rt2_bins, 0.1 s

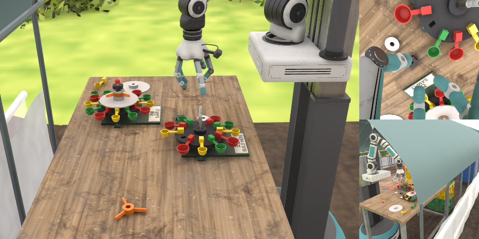R 386 172 174, -1 0 -100, 100 -5 -1, 43, tips 0 -30 146, 112 -36 130, 18 24 147, -17 24 147, -113 -37 129. Base. Camera 434 1507 722, 0 -89 -46, -100 1 -1

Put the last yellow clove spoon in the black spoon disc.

0 142 112 129 128 128 104 185 128 128 128 128 128 128 128 128 128 128 128 128 128 128 128 128 128 128
